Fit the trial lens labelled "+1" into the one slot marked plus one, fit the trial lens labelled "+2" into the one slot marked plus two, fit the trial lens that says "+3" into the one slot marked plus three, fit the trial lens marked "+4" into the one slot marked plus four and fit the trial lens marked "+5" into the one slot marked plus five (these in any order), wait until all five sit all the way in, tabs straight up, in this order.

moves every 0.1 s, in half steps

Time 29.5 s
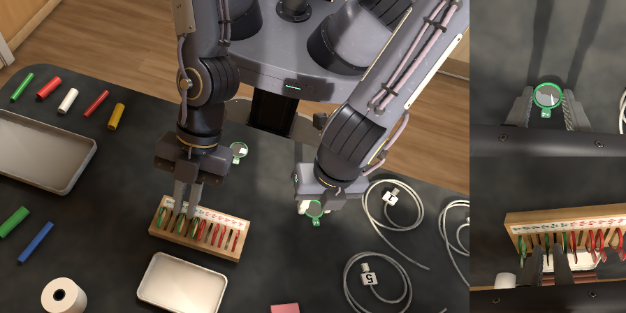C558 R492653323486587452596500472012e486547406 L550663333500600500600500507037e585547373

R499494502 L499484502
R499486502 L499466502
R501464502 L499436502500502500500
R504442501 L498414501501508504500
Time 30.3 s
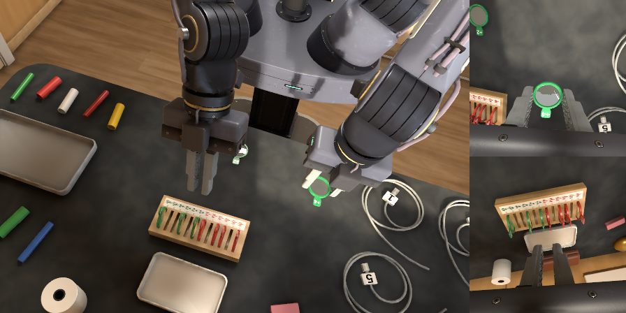C558 R501632326498588453593485467012e479541416 L547640332485598509594517472037e597542381

R608420526508516442500 L467476492506586548500
R614418526511518439500 L467476492502588553500
R593432523510514450500 L467478492494584557500
R569450519509510463500 L466476490488582563500
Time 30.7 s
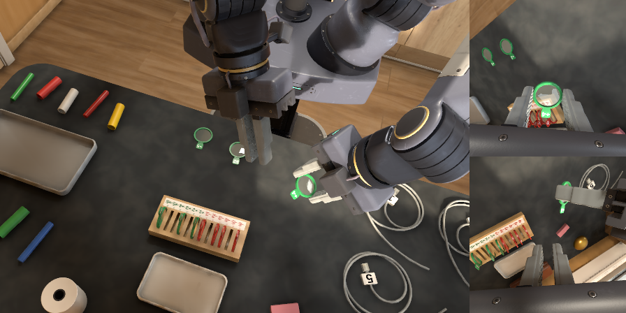C558 R521617330526586457577455455012e474540422 L540635330459587526549545425037e606549373

R538474511507506478500 L466476490482578567500
R516488504 L469476492476574568500
R503498503 L469474492471570572500
R503502503 L469474492469564572500
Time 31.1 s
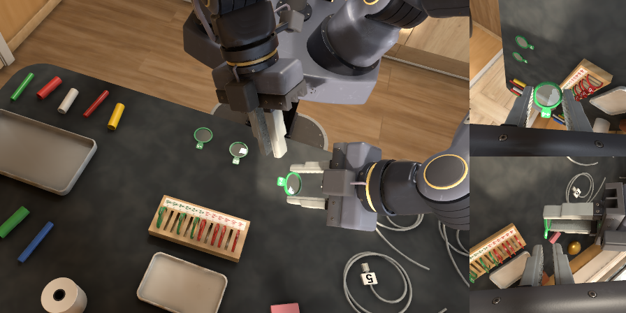C558 R525615331531585458573451453012e473540422 L534631328440570538491541409037e614561364

R506510500 L473476493470552568500
R508516498 L478480493473540557500
R508518500 L486486495481524538500
R506514500 L492492500489512520500
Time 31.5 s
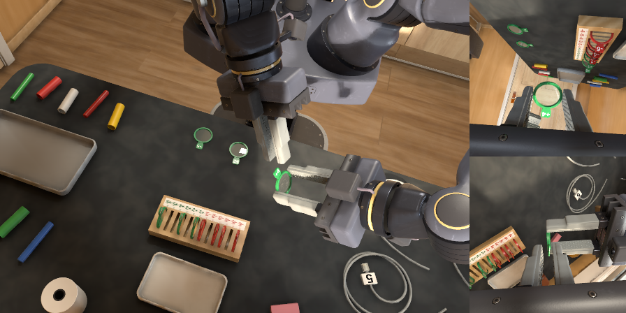C558 R527618330531586458573451453012e474540421 L530627326428550547452512413037e619573357

hold
R501500502 L499498502499500502500
hold
hold
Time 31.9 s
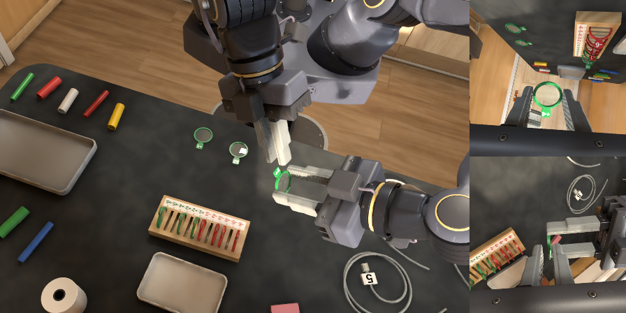C558 R527619330531586458573451453012e475540420 L529627326427549547451510413037e619574357

hold
R500500500
R501502498498500499500
R503506497
R504510499498498501500
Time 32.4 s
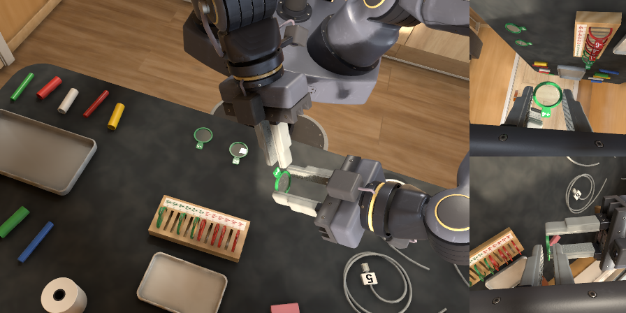C558 R527620329531585457573450453012e475541419 L529627326427549547451510413037e619574357

R504510499
R504506499
hold
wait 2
R499498502499500498488
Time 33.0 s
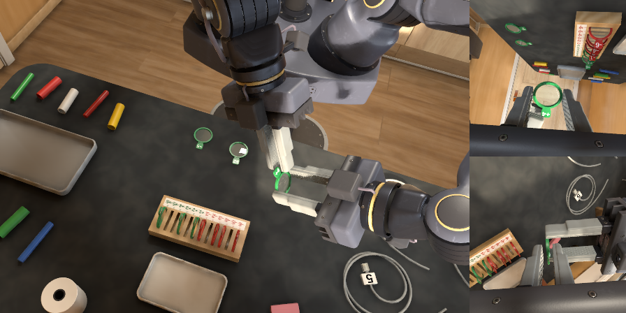C558 R528621329531585457573450454012e475541418 L529627326427549547451510413037e619574357

hold
hold
hold
hold
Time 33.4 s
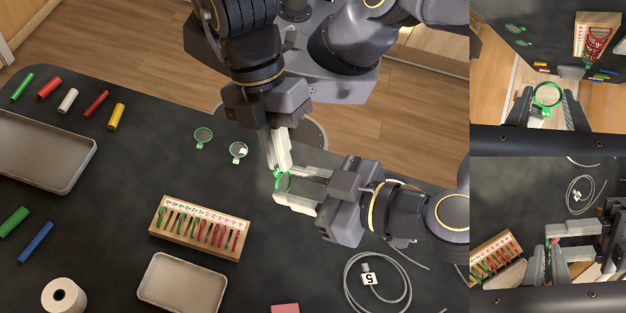C558 R528621329532585457573449454002e475541418 L529627326427549547451510413037e619574357

hold
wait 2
L499498502500500500514
L499498502500500500513
hold
